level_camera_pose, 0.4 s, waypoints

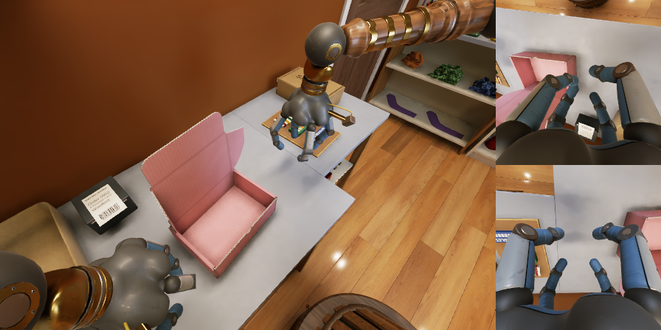R 146 490 485, -5 100 -5, -100 -5 -5, 80, tips 0 -50 179, 50 0 179, 0 50 179, -49 0 179. L -138 456 98, 23 94 26, 11 25 -96, 35, tips 0 42 181, 13 0 179, 0 -13 179, -49 1 183. Base. Camera 623, -1 77 64, 100 1 0
R537622371495600495400495495080t500500500i500500500m500500500r500500500 L466614274523594526511525404035t500500500i500500500m500500500r500500500 B500500500

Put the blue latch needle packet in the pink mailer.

R565628397499600499400498497080r499500500 L466614274523594526511525404034i500500499r501500499
